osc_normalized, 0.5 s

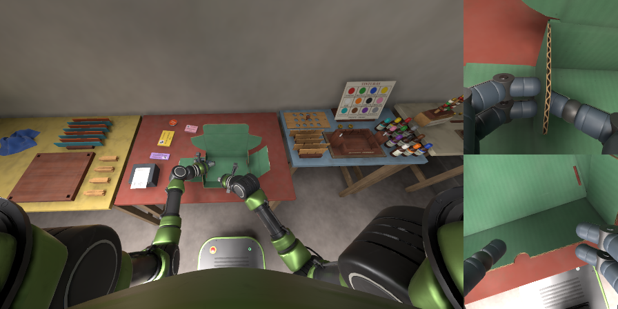R 422 -13 98, 38 -10 -92, -23 -97 1, 66, tips 0 -42 143, 12 41 144, -12 41 144. L 582 136 33, 74 -14 -66, -11 -99 9, 0, tips 0 7 129, 12 -8 130, -12 -9 130. Base. Camera 100 -1 881, 52 -1 -85, -2 -100 0

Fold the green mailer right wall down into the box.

[-0.151, 0.013, -0.267, 0.023, 0.021, -0.153, -0.04, 0.000, -0.031, -0.020, 0.000, 0.029, -0.007, 0.000, 0.030, -0.001, -0.002, -0.002, 0.002, 0.000, 0.000, 0.000, 0.99, 0.000, 0.000, 0.000, 0.000, 0.000, 0.000, 0.000, 0.000, 0.000, 0.000, 0.000, 0.000]
